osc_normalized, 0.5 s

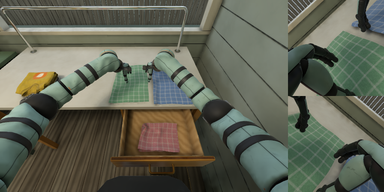R 675 -24 907, 0 22 -97, 99 12 3, 66, tips 12 0 105, 18 79 105, 3 78 106. L 668 92 906, 0 -18 -98, -99 12 -2, 65, tips 13 0 104, 18 -78 106, 3 -78 105. Base. Head 0 43. Camera 143 0 1363, 64 0 -77, 0 -100 0

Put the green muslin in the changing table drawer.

[0.001, 0.007, -0.001, -0.002, 0.000, 0.000, -0.63, 0.000, 0.000, 0.000, 0.000, 0.000, 0.000, 0.000, 0.000, 0.000, 0.001, 0.007, 0.000, -0.002, 0.000, 0.000, -0.63, 0.000, 0.000, 0.000, 0.000, 0.000, 0.000, 0.000, 0.000, 0.000, 0.025, 0.323, 0.000, 0.000, 0.000]
